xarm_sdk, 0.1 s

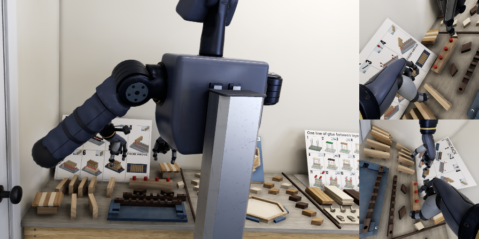R 379 -12 1025, 0 -1 -100, 70 71 -1, 40, tips 15 9 125, 15 85 126, 6 44 74, -10 40 66, -21 39 59. L 478 158 992, 0 0 -100, -69 72 0, 47, tips 15 -5 124, 15 -89 125, 6 -43 74, -10 -40 66, -21 -39 60. Base. Camera -812 469 1491, 89 -40 -22, -39 -92 9
right.set_servo_cartesian([379.0, -12.5, 1025.1, -179.7, 0.2, 135.4])
right.set_gripper_position(356)
right.move_thumb(15.2, 9.1, 124.9)
right.move_index(14.8, 84.7, 125.8)
right.move_middle(6.2, 43.7, 74.2)
right.move_ring(-10.2, 40.4, 65.7)
right.move_little(-21.5, 38.7, 59.5)
left.set_servo_cartesian([477.9, 157.6, 992.3, 180.0, 0.2, -136.2])
left.set_gripper_position(414)
left.move_thumb(14.7, -4.5, 124.2)
left.move_index(15.3, -89.4, 125.2)
left.move_middle(6.1, -43.3, 74.1)
left.move_ring(-9.6, -40.2, 66.1)
left.move_little(-21.4, -38.7, 59.6)
base.move(0.0, 0.0, 0.0)

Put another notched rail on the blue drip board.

right.set_servo_cartesian([366.2, 16.8, 976.0, -180.1, 0.0, 148.4])
right.set_gripper_position(412)
right.move_thumb(15.2, 5.0, 124.6)
right.move_index(15.3, 88.7, 125.7)
right.move_middle(6.2, 43.8, 75.0)
right.move_ring(-10.6, 40.6, 66.1)
right.move_little(-21.4, 39.3, 59.9)
left.set_servo_cartesian([477.8, 157.7, 992.3, 180.0, 0.2, -136.2])
left.set_gripper_position(415)
left.move_thumb(14.8, -4.5, 124.1)
left.move_index(15.4, -89.4, 125.2)
left.move_middle(6.1, -43.2, 74.1)
left.move_ring(-9.6, -40.3, 65.8)
left.move_little(-21.1, -38.8, 59.1)
